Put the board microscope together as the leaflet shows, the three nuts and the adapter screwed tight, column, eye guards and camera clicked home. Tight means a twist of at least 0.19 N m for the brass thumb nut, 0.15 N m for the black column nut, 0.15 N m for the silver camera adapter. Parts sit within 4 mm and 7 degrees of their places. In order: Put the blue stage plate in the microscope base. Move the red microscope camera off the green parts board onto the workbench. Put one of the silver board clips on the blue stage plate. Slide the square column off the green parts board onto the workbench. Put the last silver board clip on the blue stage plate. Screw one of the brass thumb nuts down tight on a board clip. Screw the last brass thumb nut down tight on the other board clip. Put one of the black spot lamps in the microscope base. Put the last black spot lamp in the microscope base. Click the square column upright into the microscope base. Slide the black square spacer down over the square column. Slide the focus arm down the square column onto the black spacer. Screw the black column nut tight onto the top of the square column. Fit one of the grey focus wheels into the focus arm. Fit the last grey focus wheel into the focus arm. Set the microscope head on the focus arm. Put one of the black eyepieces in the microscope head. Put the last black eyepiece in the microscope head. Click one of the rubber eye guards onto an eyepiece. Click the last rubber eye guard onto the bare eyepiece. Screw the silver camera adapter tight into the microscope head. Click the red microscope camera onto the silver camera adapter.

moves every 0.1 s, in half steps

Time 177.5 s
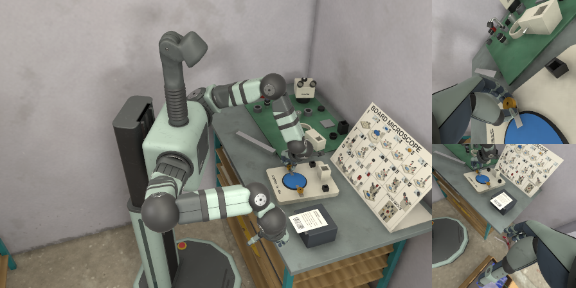C539 R524742430455588516583534544080t513490603i518589604m503590605r489590602e460683407 L565796561501600500534499406017t513475604i520445605m505445605r491466553e540692552

L499498503500552500500r500500498
L499500504500580500500r500500498
L499498504498602501500r500500498
L499498504498610501500e479470492
L499500504500612500500m499511496r500499498
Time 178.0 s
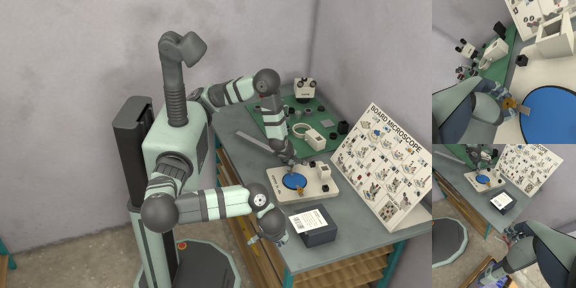C539 R524742430455588516583534544080t513490603i518589604m503590605r489590602e460683407 L565796561500600499452499412017t513475604i520445605m505445605r491466550e534685547

L501500504500612500500
L501500504497608499500
L501500504497594499500r500499498e509484556
L501500504498582501500e504484545
L501500502498576501500e502486546
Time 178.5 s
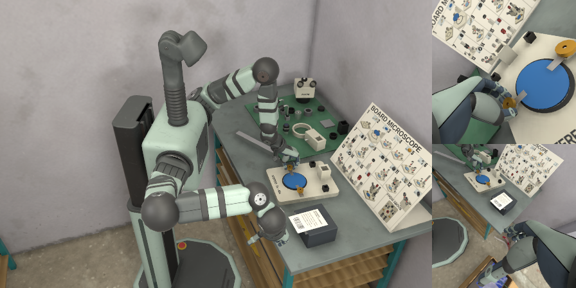C539 R524742430455588515583534544080t513490603i518589604m503590605r489590602e460683407 L565796561499600500401499484017t513475604i520445605m504446605r491464547e534679556

L501500502498570501500
L501500502497568499500
L501500502497568499500
L503500501498574501500
L502500499498584501500
